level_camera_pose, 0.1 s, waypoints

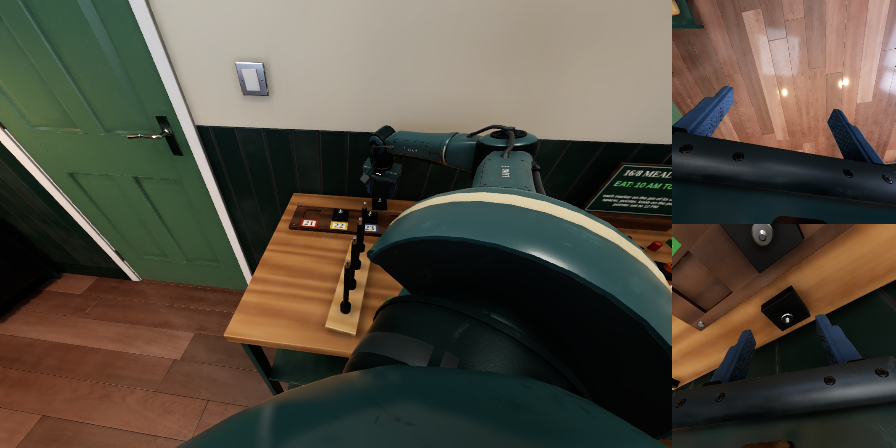R 156 423 678, 13 95 27, -89 -1 46, 70. L -473 280 -277, -1 100 0, -50 0 -86, 110. Base. Head -53 40. Camera 501, 0 64 77, 100 0 0
R539606419513595527411499546070 L382570181499600500450500414110 B500500500 E500500

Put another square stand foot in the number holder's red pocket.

R541606423501597526401499510070 L382570181500600500450500414110 B501500500 E502500
